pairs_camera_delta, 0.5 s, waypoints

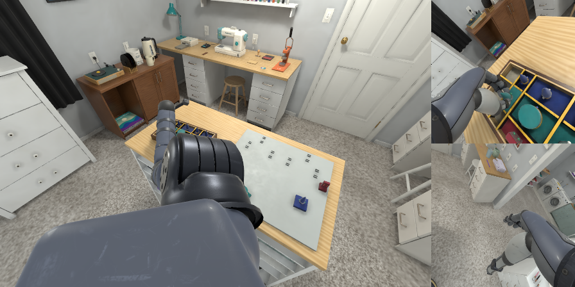R 459 250 104, 0 69 72, 98 -14 13, 96, tips 15 -12 123, 21 106 124, 4 106 125, -13 107 122, -28 104 102. L -243 -90 942, 8 65 76, 60 58 -56, 9, tips 15 -35 124, 24 -59 125, 7 -58 125, -11 -43 56, -22 -42 51. Base. Head 79 46. Camera 1541, 0 -69 -72

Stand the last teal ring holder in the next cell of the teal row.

R: position x=+0 y=+0 z=+0 | L: position x=-1 y=+5 z=+6 rotation rx=-0.5 ry=-0.3 rz=-1.1 grip=-9 thumb thumb_x=+1 thumb_y=-10 thumb_z=-3 index index_x=-2 index_y=+8 index_z=-3 middle middle_x=+0 middle_y=+3 middle_z=-1 ring ring_x=+0 ring_y=+0 ring_z=+0 little little_x=+1 little_y=+1 little_z=+1 | base forward=+0 left=+0 turn_left=+0.0 | head pan=-0.1 tilt=+0.0
